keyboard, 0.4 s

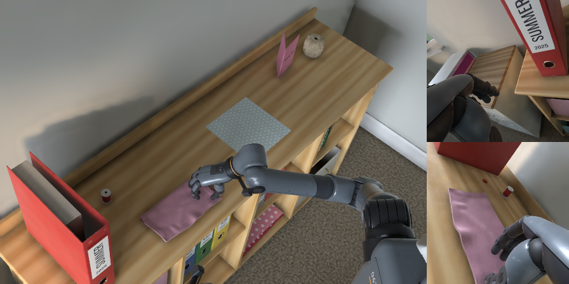R 113 1390 907, -6 100 0, -99 -6 9, 30, tips 16 23 124, 26 70 125, 6 70 124, -15 70 121. L -25 1248 446, 0 100 0, 100 0 3, 96, tips 17 13 122, 29 -106 123, 6 -107 125, -18 -107 121. Camera 1421, 8 78 62, 100 -10 0

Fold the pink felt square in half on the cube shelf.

R> d10 r23 s5 e10 j2 thumb 1 0 -1
